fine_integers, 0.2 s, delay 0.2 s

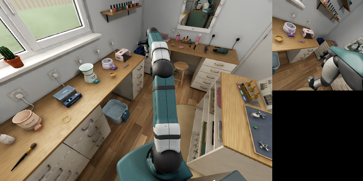R 760 -241 342, 0 0 -100, 94 -34 0, 43, tips 15 7 119, 15 87 121, 6 43 74. Base. Head -21 46. Camera 16 143 771, 64 -25 -72, -37 -93 0
75952,-24088,34216,25679,18027,-34,4285,1547,722,11939,1481,8666,12075,608,4350,7391,0,0,0,-3741,8052

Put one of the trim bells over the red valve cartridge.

75912,-23923,34293,25664,18043,-5,4283,1535,774,11953,1527,8640,12078,610,4363,7380,5135,-154,-581,-3747,8051
